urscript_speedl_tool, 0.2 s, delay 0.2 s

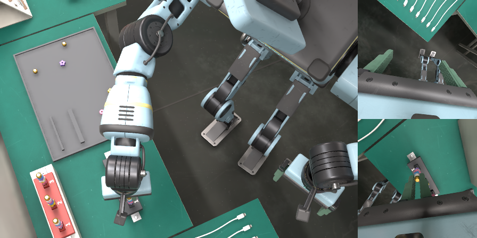R -75 1199 296, 0 100 0, -99 0 -13, 12. L 314 1044 268, 0 100 0, -77 0 64, 110. Base. Camera 2099, 4 92 39, 100 -4 0

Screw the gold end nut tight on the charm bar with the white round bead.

speedl(in_tool([0.000, 0.000, 0.000, 0.00, 0.00, -0.28]), a=5) # right
rq_move(192) # right
speedl(in_tool([0.000, 0.000, 0.000, 0.00, 0.00, 0.00]), a=5) # left
rq_move(0) # left
set_base([0.000, 0.000, 0.00])
